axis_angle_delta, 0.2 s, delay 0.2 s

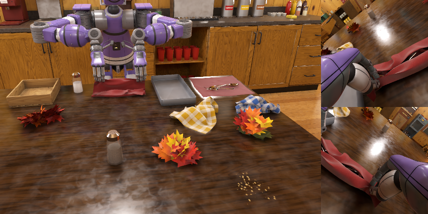R 516 -88 823, 1 0 -100, 100 0 1, 0, tips 17 45 122, 21 59 125, 4 58 124, -13 55 121. L 530 98 817, 0 0 -100, -100 0 0, 0, tips 16 -44 122, 21 -58 125, 4 -58 124, -12 -55 122. Base. Camera 1770 -12 1258, -88 16 -44, 18 98 0

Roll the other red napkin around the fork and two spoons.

right position: -2.6 0.2 -1.2; rotation: -0.57 0.82 -0.04 0.7; thumb: 0.1 1.2 -0.5; index: -0.1 -1.1 -0.4; middle: 0.0 -0.4 -0.2; ring: 0.0 0.0 0.0
left position: -2.3 0.2 -0.6; rotation: -0.12 -0.99 -0.02 0.6; thumb: 0.1 -1.3 -0.6; index: -0.1 1.0 -0.3; middle: 0.0 0.3 -0.1; ring: 0.0 -0.1 0.0
base: 0.0 0.0 0.0
